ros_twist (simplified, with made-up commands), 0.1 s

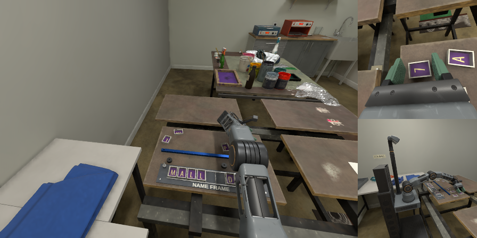R 695 -124 37, 6 -82 -57, -100 -8 0, 61. Base. Head 9 37. Camera 26 180 628, 78 12 -61, 15 -99 0

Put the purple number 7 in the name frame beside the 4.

twist: {linear: {x: -0.002, y: 0.005, z: -0.031}, angular: {x: 0.00, y: 0.00, z: 0.00}}
gripper: {position: 0.061}
cmd_vel: {linear: {x: 0.000, y: 0.000}, angular: {z: 0.00}}
head: {pan: 0.00, tilt: 0.00}
